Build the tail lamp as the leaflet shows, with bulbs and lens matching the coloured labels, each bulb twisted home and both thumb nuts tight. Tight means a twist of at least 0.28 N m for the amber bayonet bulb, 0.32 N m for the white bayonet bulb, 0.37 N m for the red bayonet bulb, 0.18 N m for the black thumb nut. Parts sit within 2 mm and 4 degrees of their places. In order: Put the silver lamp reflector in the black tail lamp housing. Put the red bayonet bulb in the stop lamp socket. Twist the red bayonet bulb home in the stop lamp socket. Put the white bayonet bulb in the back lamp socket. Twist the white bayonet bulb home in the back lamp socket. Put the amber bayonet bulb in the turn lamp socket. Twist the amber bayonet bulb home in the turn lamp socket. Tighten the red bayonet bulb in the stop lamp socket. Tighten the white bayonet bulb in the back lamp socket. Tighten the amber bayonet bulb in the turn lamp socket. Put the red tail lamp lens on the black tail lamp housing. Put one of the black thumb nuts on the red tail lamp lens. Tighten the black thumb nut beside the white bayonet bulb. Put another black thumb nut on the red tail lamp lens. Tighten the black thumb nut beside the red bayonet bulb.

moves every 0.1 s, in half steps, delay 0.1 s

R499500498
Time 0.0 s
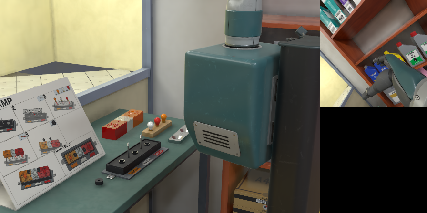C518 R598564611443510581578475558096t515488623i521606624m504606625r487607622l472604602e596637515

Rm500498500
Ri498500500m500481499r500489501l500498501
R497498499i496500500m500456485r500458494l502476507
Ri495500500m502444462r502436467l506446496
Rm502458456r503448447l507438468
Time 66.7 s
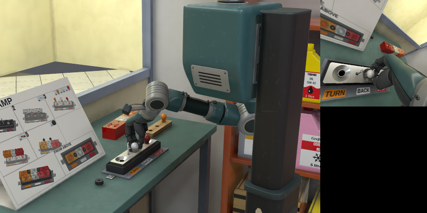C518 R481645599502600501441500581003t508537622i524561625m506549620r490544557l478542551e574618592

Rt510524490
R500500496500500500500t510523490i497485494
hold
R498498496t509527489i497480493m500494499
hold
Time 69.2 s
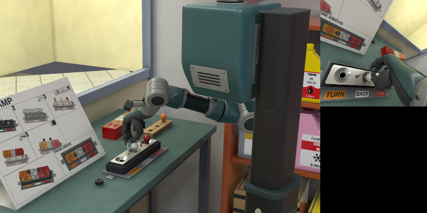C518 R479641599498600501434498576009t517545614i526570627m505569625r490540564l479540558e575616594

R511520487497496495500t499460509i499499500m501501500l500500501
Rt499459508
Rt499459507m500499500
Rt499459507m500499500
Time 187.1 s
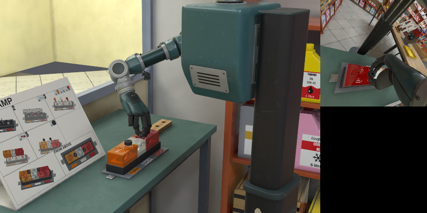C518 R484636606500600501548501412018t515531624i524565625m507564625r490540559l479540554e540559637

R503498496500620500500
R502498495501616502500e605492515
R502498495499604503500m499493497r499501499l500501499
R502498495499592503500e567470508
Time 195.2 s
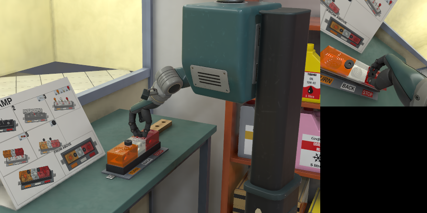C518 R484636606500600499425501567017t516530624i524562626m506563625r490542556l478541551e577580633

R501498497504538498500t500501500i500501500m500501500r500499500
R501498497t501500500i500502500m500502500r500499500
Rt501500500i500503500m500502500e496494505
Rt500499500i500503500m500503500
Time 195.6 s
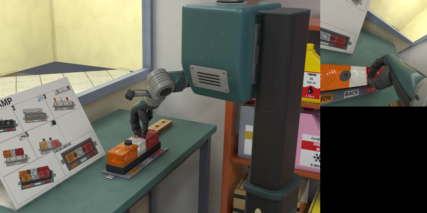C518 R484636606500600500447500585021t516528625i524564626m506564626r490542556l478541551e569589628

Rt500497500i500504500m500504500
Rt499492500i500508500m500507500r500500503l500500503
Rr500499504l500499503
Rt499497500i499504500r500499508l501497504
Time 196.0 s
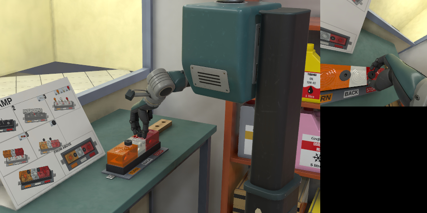C518 R484636606500600500446500584032t516523625i524570626m506570626r490541558l478541553e569588629

R500498496l501498505
Rl500500503
R498500496r500500502l500500503
hold
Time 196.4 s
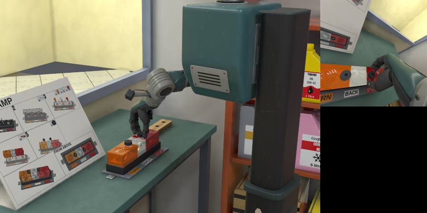C518 R484636606500600500446500584036t515522625i523572626m506572626r490540565l478539557e569588629

Rr500500501
R501498497500486500500l500500501
R504500498500442500500
R504500500500402500500
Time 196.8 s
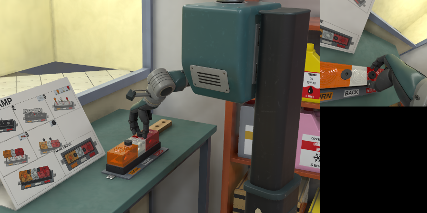C518 R484636606500600500438500579036t515522625i523572626m506572626r490540566l478539559e569588629

R506500499498388501500e571414537
R504500498498390501500
R501498497498402501500
R498498496498412501500
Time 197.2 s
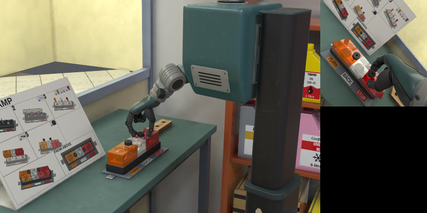C518 R485636606501600501401501510036t515522625i523572626m506572626r490540566l478539559e582572636

R498498496498420501500e475430526
R499498498498428501500e462426527
R499498503498436501500
R498498501498438501500
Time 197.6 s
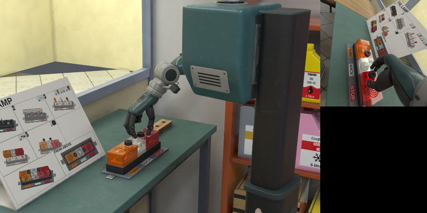C518 R485636606500600501411500455036t515522625i523572626m506572626r490540566l478539559e578558642

R498498496499432498500
R497498495499420498500
R495498496498414501500
R498498496498402501500e423512495
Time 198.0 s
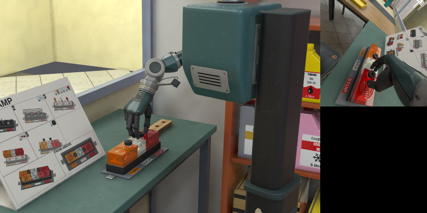C518 R484636606500600500447500415036t515522625i523572626m506572626r490540566l478539559e570558642

R499498498500390500500
R496498497502384499500
R498500496502384499500e396504478
R499500498501382497500
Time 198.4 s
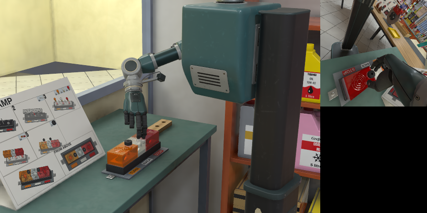C518 R484636606499600500526500403036t515522625i523572626m506572626r490540566l478539559e552560640

R500500500502382499500e408492471
R501502497502382499500
R502500499504382498500t500502500i500497500m500497500e432482473
R501500497504384498500t500508500i500491500m500492500
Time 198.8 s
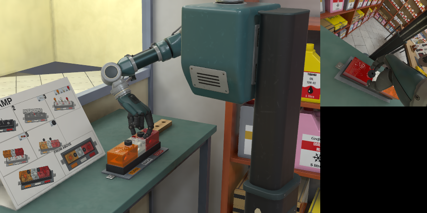C518 R484636606499600499591500458035t515522625i523572626m506572626r490540566l478539559e533559634

R499498498502386499500t500512500i500487500m500488500e456478480
R499498498502420499500t500506499i500496499m500497499
R500498500503468501500t501510497i499495498m500497498r500500498l501500498
R498500501503530501500t501515494i499492496m500494496r500500497
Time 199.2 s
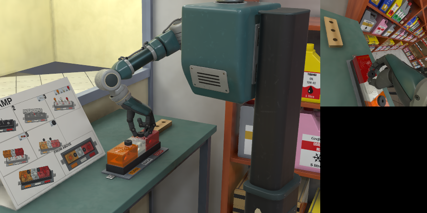C518 R484636606500600499597500524021t515530625i524566626m506565626r490540566l478539559e524555630

R498500501503584501500t501517494i499491497m500492496l501501497e523518509
R500500500503610501500t502517495i499489497m500490497r500500497
R502498499501616502500t503516495r500500497l501500498e550514523
R502498499501618502500t504516495l500500498
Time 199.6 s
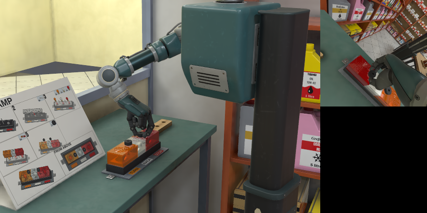C518 R484637606500600500593500464018t514532623i524564625m506565625r490540562l479540556e528558632

R499498498501618502500i498491497r500500497l500500498
R499498498501618502500e589510528
R501498497501618502500r500501497l500501498
R500498496501618502500e604496522
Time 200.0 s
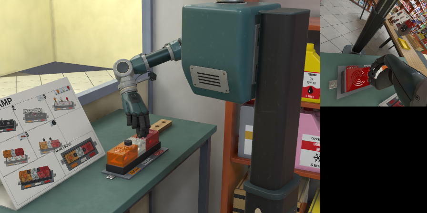C518 R484636606501600500531500405018t515531624i524564625m506564625r490540559l479540554e544561638

R500498496501616502500
R500498496501606502500m499492496r499501498l500501498
R501498497501594502500e569476507
R501498497501584502500
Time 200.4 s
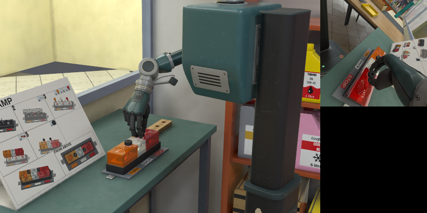C518 R484636606501600501451501413017t515531624i524564625m506563625r490542557l478541552e565559642

R501498497501574502500
R503498496501568502500t502518494m500494497r500501499
R502498495498564501500e539516493
R502498495498566501500e545550483
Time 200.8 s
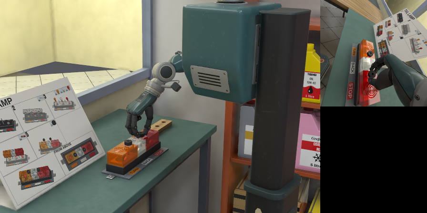C518 R485636606500600501413501451018t515531624i524564625m506563624r490542556l478542551e574554643

R502500495500572500500e547574473
R500500496502576499500e535582468
R501500497503584501500
R499500498503596501500
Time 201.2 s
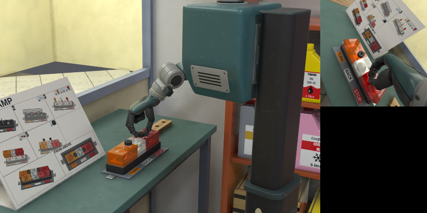C518 R485636606500600499400500502017t514531624i524564625m506564624r490543556l478542551e583568638

R498500496502606499500t505517494m500492497
R496498497502612499500
R496498497502606499500t503512496i499494498m500494498e425576460
R496498497502566499500t500504499i500498500m500499500
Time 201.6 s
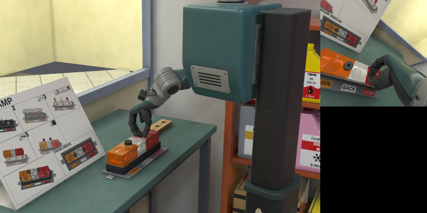C518 R485636606499600499431500572018t514531624i524563625m506563624r490543556l478542551e577585631

R498498496504524498500t499500500i500501500m500501500
Rt501500500i500502500m500502500
Rt501499500i500503500m500502500
Rt501499500i500503500m500503500
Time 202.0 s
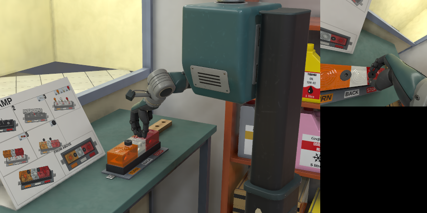C518 R484636606499600500446499584022t513528624i524565625m506565625r490543556l478542551e570591627

Rt501495500i500506500m500506500r500499502l500499501
Rt502493500m500505500r500499504l500499504
Rt502495500r500498508l500499503
Ri500502500r500499506l501499505
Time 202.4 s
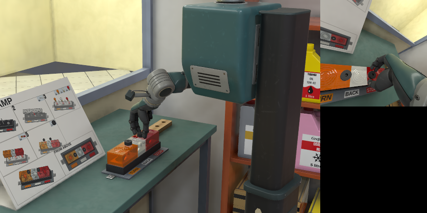C518 R484636606500600500446500584033t514523624i524570625m506571625r490541558l478541553e570591627

R502500499l500500503
Rr500500502l500500503
Rr500500502l500500502
Rm500501501r500500502
Rr500500502
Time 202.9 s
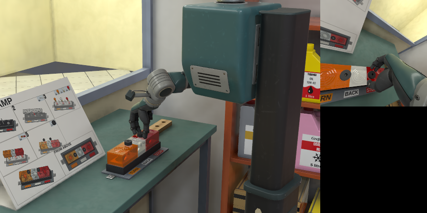C518 R484636606500600500446500584035t515522624i524572625m506571625r490540565l478540558e570591627

R501500497500472500500l501500501
R502500499500424500500
R504498500497394499500l500499501e574416543
R506498499497386499500l500499501
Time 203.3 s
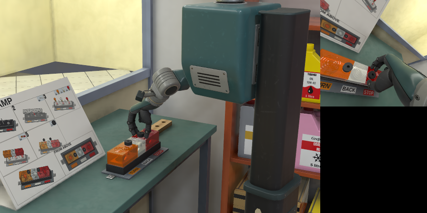C518 R485636606501600501420500559035t515522624i524572625m506572625r490540566l479540559e575586630

R502498499498394501500
R500498496498406501500
R498498496496414502500m501501500e488428529
R498498496496422502500e469418532
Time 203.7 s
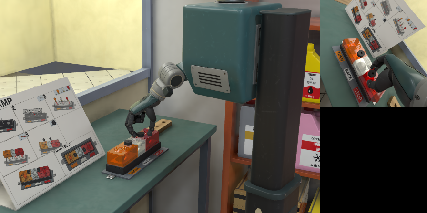C518 R485636606501600501401501488035t515522624i524572625m506571625r490540566l478539560e583570637

R498498501498432501500e461430525
R498498501500436500500
R497498499500432500500
R498498496498426501500e461502502
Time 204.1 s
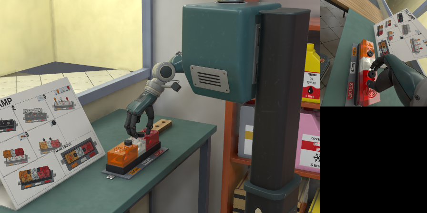C518 R485636607501600501420501440035t515522624i524572625m507572625r490540566l478539560e576557642

R497496495498420501500m499500500
R496498497498410501500
R498500496499398498500e415516492
R498500496500390500500
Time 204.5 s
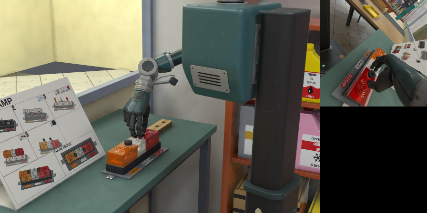C518 R484636607500600500471500404035t515522624i524572625m506572625r490540566l478539560e565559642

R498498496500386500500e396504482
R499500498501386497500
R499500498502386499500
R501500497502386499500e415490472
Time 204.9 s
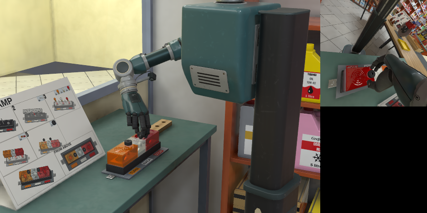C518 R484636606499600499552500415035t515522624i524572625m506572625r490540566l478539560e544560638

R502500499502386499500i500501500
R500500500504386498500t500505500i500495500m500494500e437480474
R501500497504388498500t500511500i500490500m500488500
R499498498502416499500i500489500m500488500
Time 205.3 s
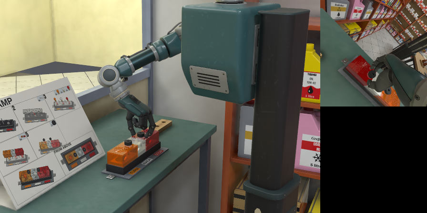C518 R484637606500600499599500483030t515524624i524570625m506569625r490540566l478539560e529558632

R499498498502458499500t500508500i500496500m500495500
R500500500503514501500t500499500i499500500
R498502501503568501500t501508497i499496498m500495497r500500498l500500499e520512508
R500502500503598501500t502516494i498491497m500490495r500500497l501500497
